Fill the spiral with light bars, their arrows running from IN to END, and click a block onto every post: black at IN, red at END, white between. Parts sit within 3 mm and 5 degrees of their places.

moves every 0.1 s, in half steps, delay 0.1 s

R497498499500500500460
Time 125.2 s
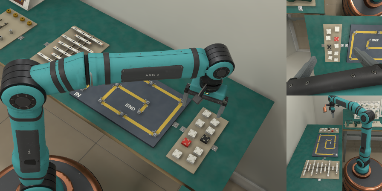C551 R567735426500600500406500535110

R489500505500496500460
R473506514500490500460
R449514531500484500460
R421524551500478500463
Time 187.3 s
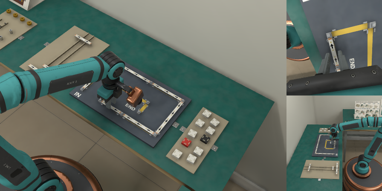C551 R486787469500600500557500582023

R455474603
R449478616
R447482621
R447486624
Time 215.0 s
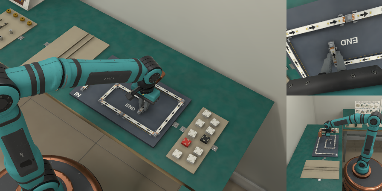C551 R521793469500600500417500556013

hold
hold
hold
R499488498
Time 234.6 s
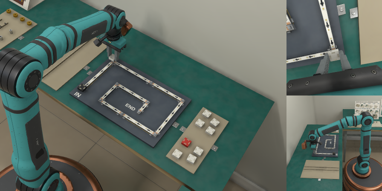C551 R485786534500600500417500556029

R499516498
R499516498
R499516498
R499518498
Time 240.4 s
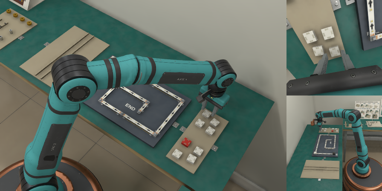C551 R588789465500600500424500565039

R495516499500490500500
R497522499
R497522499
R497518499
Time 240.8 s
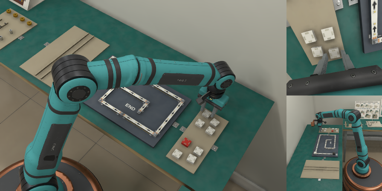C551 R588791465500600500421500561039

hold
hold
hold
R497498499500500500461
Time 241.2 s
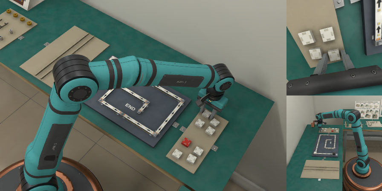C551 R588794465500600500420500561039

hold
hold
hold
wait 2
R499478498
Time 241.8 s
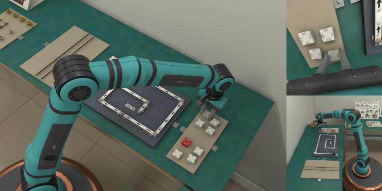C551 R588794465499600500420500561029

R496460500
R484448508
R467450518
R442456535499498498500
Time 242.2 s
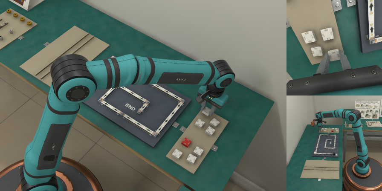C551 R586788466500600500421500561029

R417460553
R400468563500496500500
R392474566
R392484566
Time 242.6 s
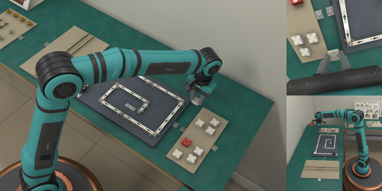C551 R571782476500600499419501559029

R392490566503498501500
R392496568
R392500568501498502500
R391504567501498502500
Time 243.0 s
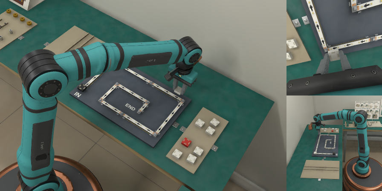C551 R553781488500600500419500558029

R392508566
R398512563500496500500
R406516557
R429518545
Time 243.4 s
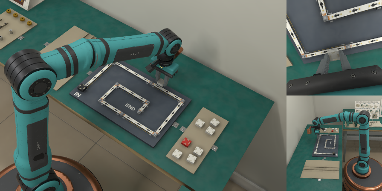C551 R537783498500600499418501557029

R450518530503498501500
R474512516
R487504506
hold
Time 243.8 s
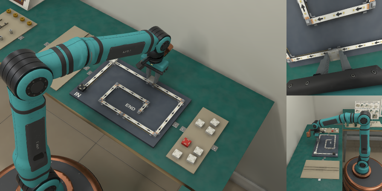C551 R529786503500600500417500556029

hold
hold
R499504498
R497512499
R497516499
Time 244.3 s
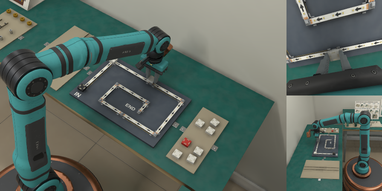C551 R529787503500600500417500556029

R497516499
R499516498
R499518498
R499518498
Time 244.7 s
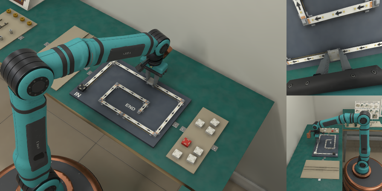C551 R529790503500600500417500556029

R497524499
R497524499
R497522499
R499508498
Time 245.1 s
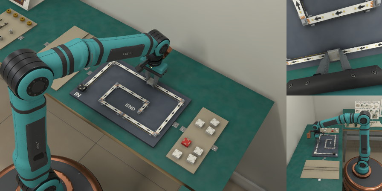C551 R529790503500600501417500556029

R499496498
R499492498
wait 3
R497494499
R497496499498500501510
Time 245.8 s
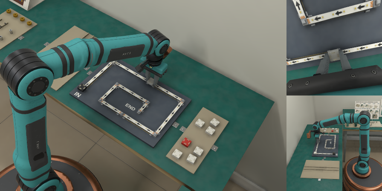C551 R529790503500600501417500556029

hold
hold
hold
R499496498
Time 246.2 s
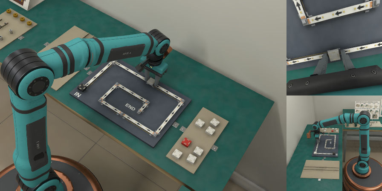C551 R529790503500600500417500556039

R499478498
R501462497
R509458488
R524468474502502499500
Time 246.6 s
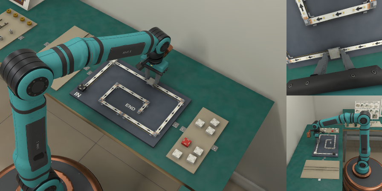C551 R530785503500600500417500556039

R547478450
R568480431500504500500
R582482415
R587486409
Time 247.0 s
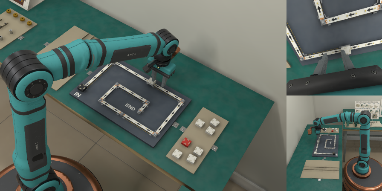C551 R538782495500600500418499557039

R589490408499502498500
R589492408499502498500
R589496408499502498500
R588500406499502498500
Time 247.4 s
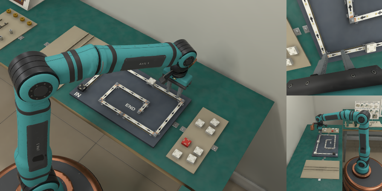C551 R555781477499600501419499558039

R589508408499504498500
R587512409
R583520414
R576526421499502498500
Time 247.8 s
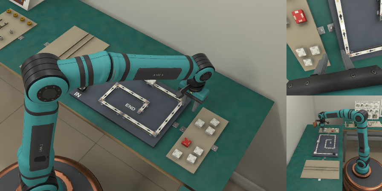C551 R571783462500600501420499560039

R559528439
R539528457
R520516476
hold
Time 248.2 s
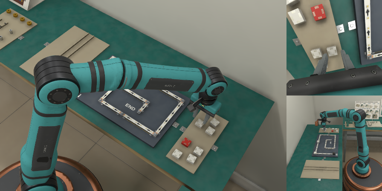C551 R579788453500600501420500560039

R501500497
hold
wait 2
R497512499
R497524499500502500500
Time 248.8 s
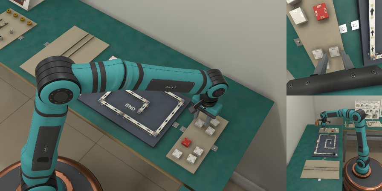C551 R579789453500600500420500560039

R497530499
R497524499
R497512499
hold
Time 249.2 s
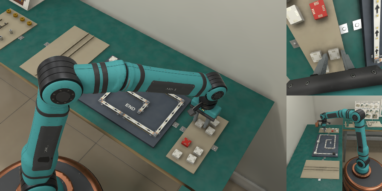C551 R579793453500600500421500561039

hold
R499498498500500500461
hold
hold
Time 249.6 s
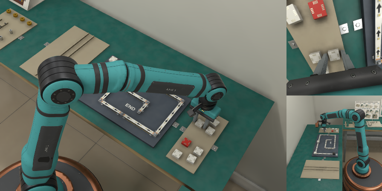C551 R579794453500600500421500561029

hold
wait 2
R497478499
R496458500
R490442511500498500500
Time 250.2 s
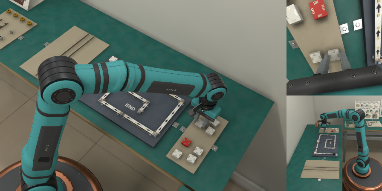C551 R580793453500600500421500561029

R481442526
R469450549500496500500
R456458569500496500500
R447472582500496500500
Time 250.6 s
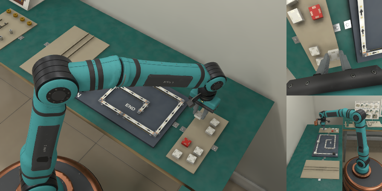C551 R575783460500600500420500560029

R444488588500496500500
R446504584500496500500
R451516577503496501500
R461522559503496501500
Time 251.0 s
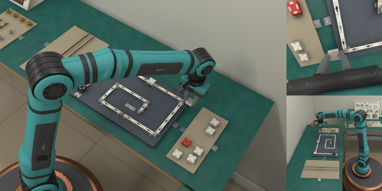C551 R567782473500600499418501558029

R473522540
R485516521500498500500
hold
hold
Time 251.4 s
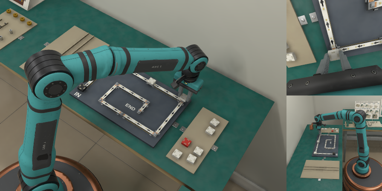C551 R563786480500600500417500556029

hold
R497504499
R497510499
R497516499
R497516499
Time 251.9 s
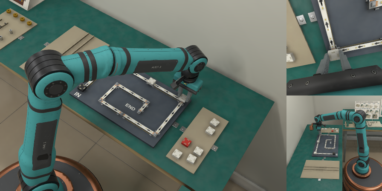C551 R563788480500600500417500556029

R497516499
R497518499
R497518499
R497524499
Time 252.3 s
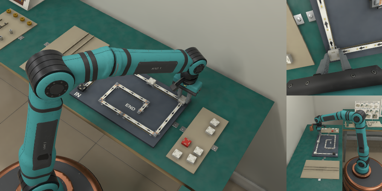C551 R563790480500600500417500556029

R497526499
R497522499
R497508499
R497494499
R497492499
hold
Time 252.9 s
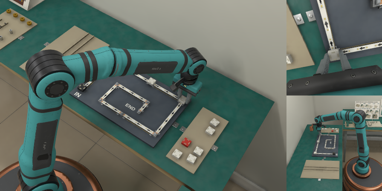C551 R563790480500600500417500556029

hold
R497494499
R497496499500500500510
hold
hold
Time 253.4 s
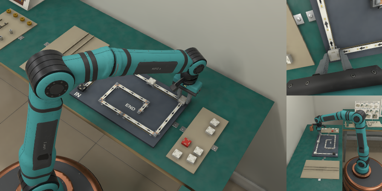C551 R563790480500600500417500556039

hold
R497496499
R497480499
R498462497
R496458482
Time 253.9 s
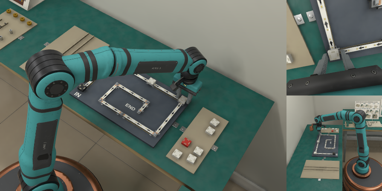C551 R563788480500600500417500556039

R494464459
R487474426
R485478394
R480480372
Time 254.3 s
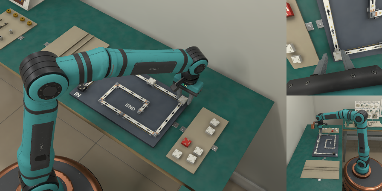C551 R562783472500600500417500556039

R479486363
R478490361500498500500
R479496363
R478504361
